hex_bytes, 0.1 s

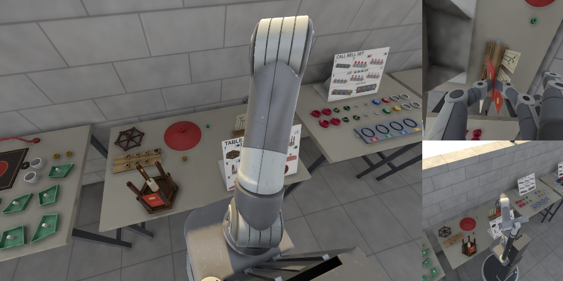R 257 653 661, -5 99 12, -42 -13 90, 0, tips 0 -10 175, 30 106 171, 0 9 177, -30 104 171. Base. Camera 1681, 0 81 58, 100 0 0

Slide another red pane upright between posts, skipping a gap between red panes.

93C8467A77F4819700FFF8008008008007DE8148008008008007E1814800800800
